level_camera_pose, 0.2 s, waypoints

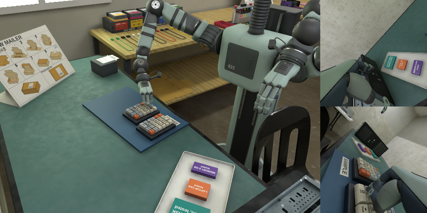R -33 633 970, 14 94 -33, 14 -34 -93, 0, tips 18 37 68, 15 39 104, 5 37 62, -9 33 56. L 302 377 610, 0 100 0, 74 0 67, 81, tips 13 10 103, 18 -89 104, 3 -89 105, -11 -90 102. Base. Camera 686, 1 55 84, 100 -2 0
R492658493514594467514466407000t500500500i500500500m500500500r500500500 L575594403500600500574500567081t500500500i500500500m500500500r500500500 B500500500

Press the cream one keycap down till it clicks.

R490658492514594470513468406000i500501501 L574594402500600500574500567081
